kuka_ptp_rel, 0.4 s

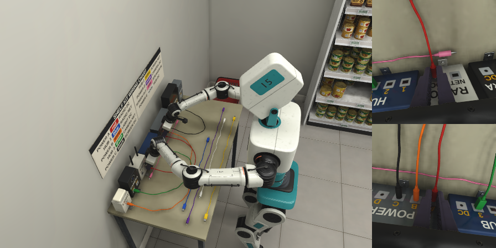R joints 87 12 -95 55 76 -69 46, 677 -97 50, 35 0 -94, 0 100 0, 11. L joints 89 21 -99 61 80 -66 44, 675 154 51, 35 0 -94, 0 100 0, 12. Torso joints 370. Base. Camera 82 1013 1431, 26 -64 -72, -95 -31 -6

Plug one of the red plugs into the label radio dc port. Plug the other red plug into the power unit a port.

R: PTP_REL {A1 -0.70, A2 -3.08, A3 0.87, A4 -7.21, A5 0.78, A6 0.75, A7 -4.80}
R: GRIP(0.0)
L: PTP_REL {A1 -0.93, A2 -3.04, A3 0.94, A4 -6.82, A5 1.11, A6 0.23, A7 -4.09}
L: GRIP(0.5)
SET_base({forward -0.5, left 0.0, turn_left 0.00})
